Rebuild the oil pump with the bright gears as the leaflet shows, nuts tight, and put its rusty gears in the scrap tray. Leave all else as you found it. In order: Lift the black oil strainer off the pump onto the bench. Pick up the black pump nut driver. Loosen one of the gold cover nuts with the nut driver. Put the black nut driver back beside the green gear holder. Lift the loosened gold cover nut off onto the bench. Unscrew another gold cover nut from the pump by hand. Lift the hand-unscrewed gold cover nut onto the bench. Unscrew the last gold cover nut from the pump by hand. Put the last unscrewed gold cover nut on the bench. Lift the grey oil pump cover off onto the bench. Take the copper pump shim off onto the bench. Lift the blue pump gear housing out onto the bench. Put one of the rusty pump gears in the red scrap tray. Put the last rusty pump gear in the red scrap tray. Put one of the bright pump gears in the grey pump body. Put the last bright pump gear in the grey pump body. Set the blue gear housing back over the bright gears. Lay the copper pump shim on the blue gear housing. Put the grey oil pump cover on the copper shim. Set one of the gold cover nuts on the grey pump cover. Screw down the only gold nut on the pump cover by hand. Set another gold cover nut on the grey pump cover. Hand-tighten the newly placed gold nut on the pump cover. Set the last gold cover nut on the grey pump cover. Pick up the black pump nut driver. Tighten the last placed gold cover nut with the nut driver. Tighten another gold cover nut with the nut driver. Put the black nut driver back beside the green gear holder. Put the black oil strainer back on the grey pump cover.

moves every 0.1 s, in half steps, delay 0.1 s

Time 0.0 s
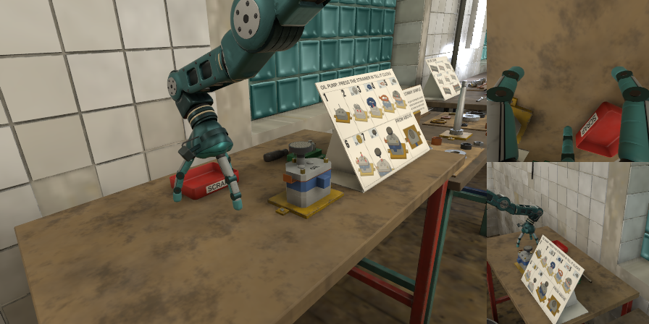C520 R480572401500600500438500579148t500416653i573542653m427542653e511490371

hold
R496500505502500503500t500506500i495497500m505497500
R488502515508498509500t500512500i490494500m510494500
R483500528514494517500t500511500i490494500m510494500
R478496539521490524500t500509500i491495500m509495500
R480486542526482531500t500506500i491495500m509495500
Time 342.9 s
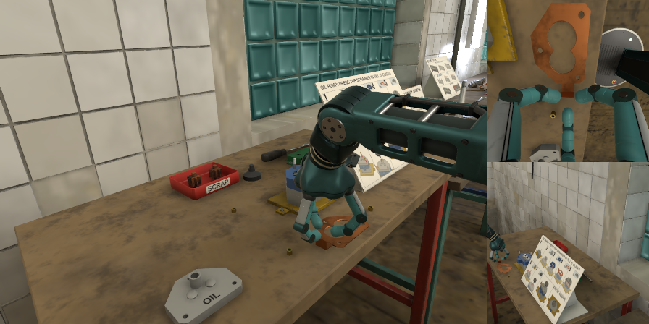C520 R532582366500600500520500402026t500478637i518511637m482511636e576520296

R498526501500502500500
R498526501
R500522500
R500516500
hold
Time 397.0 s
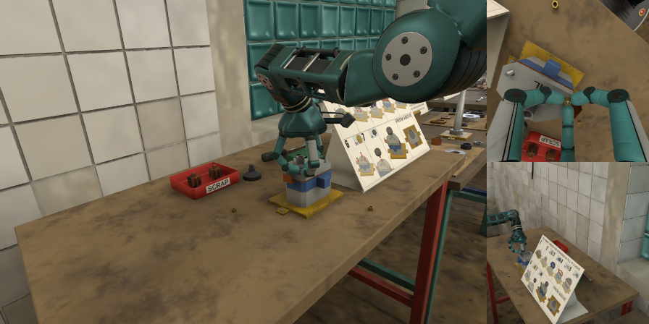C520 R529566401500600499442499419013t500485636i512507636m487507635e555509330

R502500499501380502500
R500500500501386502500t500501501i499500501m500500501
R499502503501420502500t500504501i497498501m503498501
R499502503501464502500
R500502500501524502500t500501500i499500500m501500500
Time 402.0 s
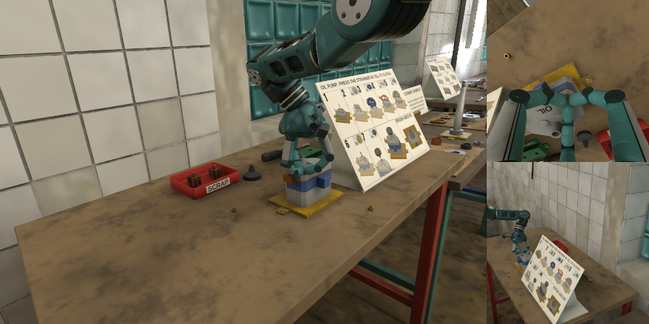C520 R529566401500600500404500529006t500489636i510506636m490506636e544489352

Ri501500500m499500500
Rt500498500i502501500m498501500
Rt500498500i502501500m498501500
Rt500496500i504502500m496502500
Rt500490500i508505500m490506500
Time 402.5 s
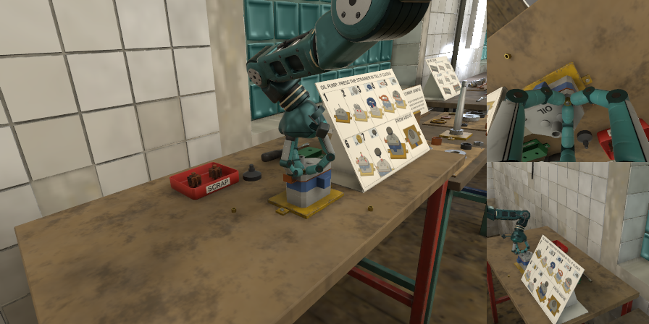C520 R529566401500600500404500529013t500485636i513507636m488507636e544489352

Ri508505500m489506500
Rm493504500
Rm498501500
hold
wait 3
R500488500t500503500i499499500m501499500
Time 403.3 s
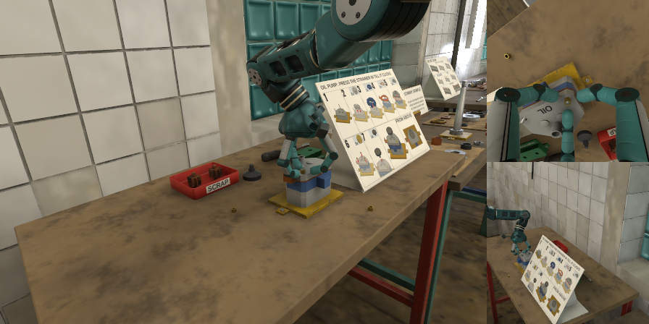C520 R529566401500600500404500529031t500476636i521512636m479512636e544489352

R500476500499500498500t500505500i496498500m504498500
R503474501493496497500t500501500i499500500m501500500
R506478501491494497500t500504498i494496497m506497497
R517476508488494496500t500501500i498499500m502499500
R535476515488496496500t500503498i495497497m505497497
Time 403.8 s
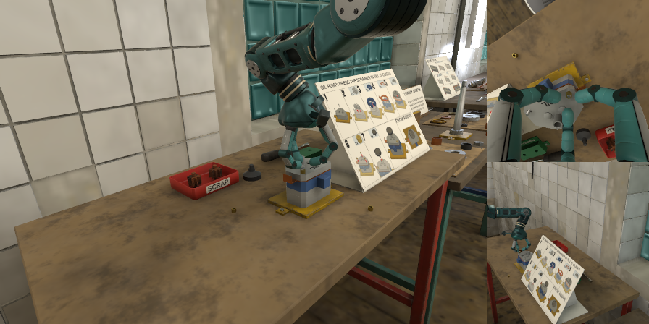C520 R531560402502600494404503526021t500481635i516509635m484509635e544487354

R561484522491500494500t500507496i490494494m510494494
R578498519496502493500t500501500i498499500m501499500
R574508513502496499500t500498502i504502503m497502503
R558512504509488506500
R549516493513486508500t500498502
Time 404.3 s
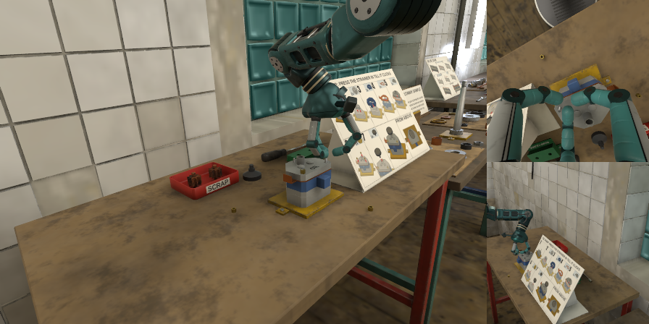C520 R547559406503600492403505522019t500482636i515509636m485509635e552491354

R550518485514486507500t500499501m498501501
R561526473511482505500
R574532459506476501500
R571532452503478501500
R559528448500486500500
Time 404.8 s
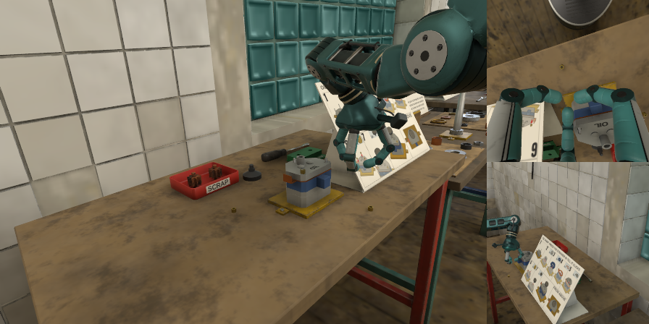C520 R563566398500600500400500506022t500481637i517510636m483510636e564508336

R542522452
R529516461
R519510470
R511508480
R506504491
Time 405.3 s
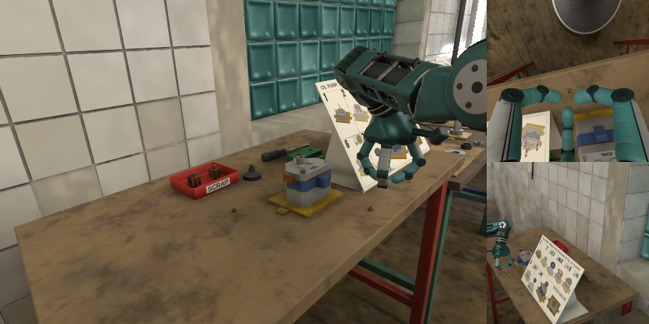C520 R570569389500600500400500504022t500481637i517510636m483510636e569513326

R503502498500498500500
hold
hold
B501500500
B508500500
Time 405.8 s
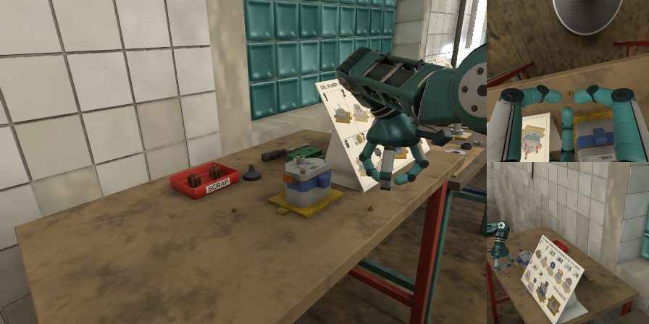C520 R570570389500600500400500503022t500481637i517510636m483510636e569514325

B520500500
B526500500
B520500500
hold
hold
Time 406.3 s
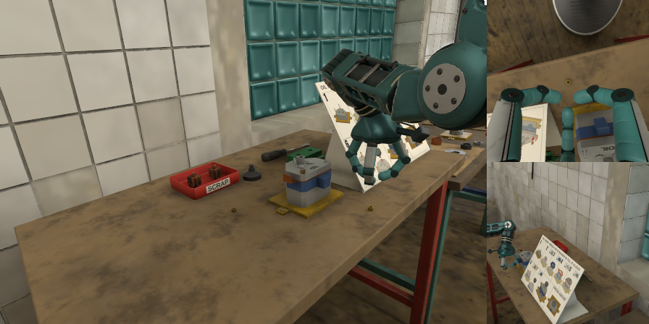C520 R565571397500600499400500503022t500481637i517510636m483510636e564514332

hold
hold
hold
hold
hold
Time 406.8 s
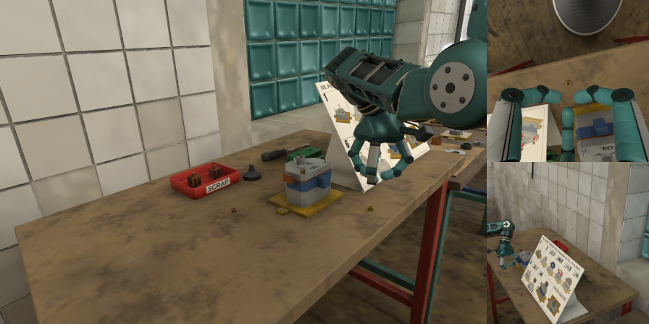C520 R566570395500600500400500503022t500481637i517510636m483510636e564514332

hold
hold
hold
R501510497
R500526500
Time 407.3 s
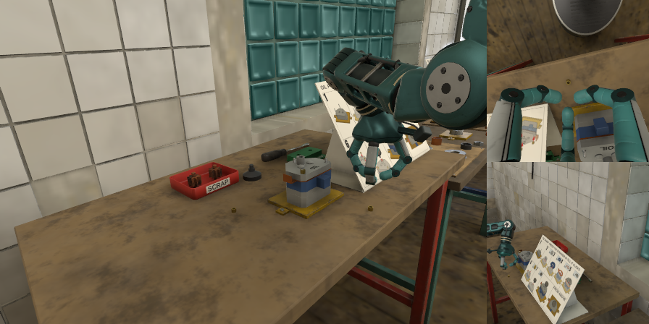C520 R566570395500600500400500503022t500481637i517510636m483510636e564514332

R500538500
R502542499
R502540499
R502534499
R500526500
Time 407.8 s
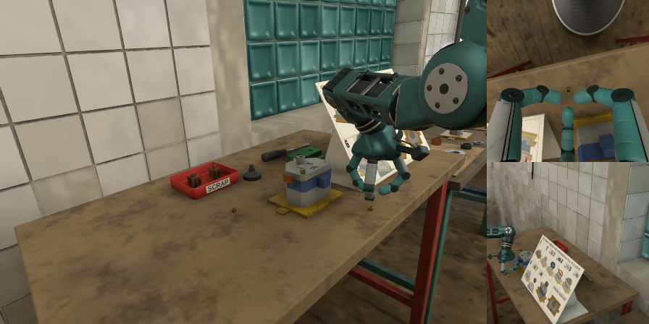C520 R566580395500600500400500503022t500481637i517510636m483510636e564514332

R500520500
R498512501
hold
R500502500
hold
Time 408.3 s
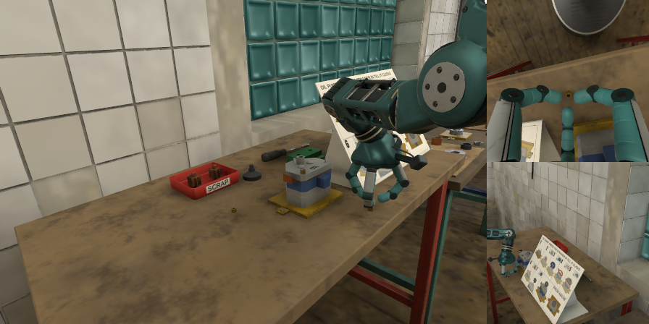C520 R566583395500600500400500503022t500481637i517510636m483510636e564514333

hold
hold
R500500500500492500500
R499502498500482500500
R499502498500472500500
R499502498500468500500
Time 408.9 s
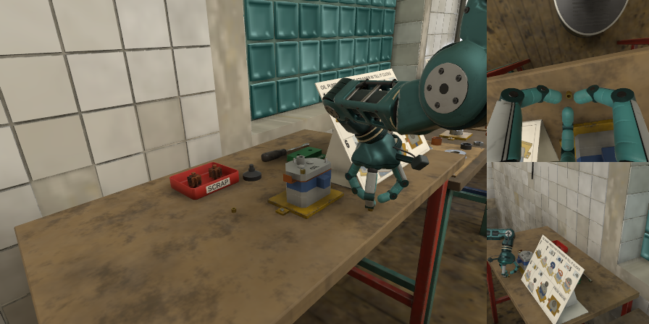C520 R566584395500600500400500495022t500481637i517510636m483510636e565514331

R500502500500464500500
R498504501500462500500
R498504501500462500500
R499506498502466499500
R499512498503478501500
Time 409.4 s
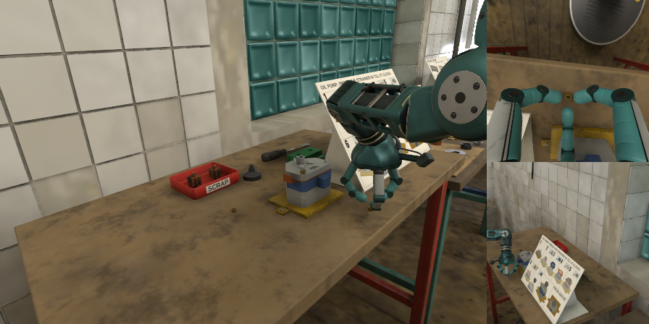C520 R566584395500600499407500463022t500481637i517510636m483510636e566516325

R499522498501490502500
R500522500
R501516502
R499510503
R500504500
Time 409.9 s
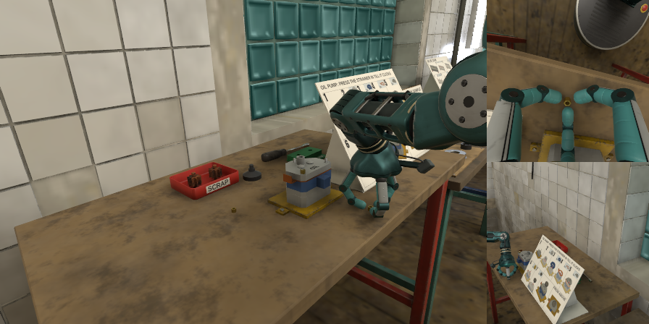C520 R566589395499600500410500457022t500481636i517510636m483510636e566516325

hold
Rt500503500i498499500m502499500
Rt500505500i496498500m504498500
hold
Rt500504501i496498501m504498501
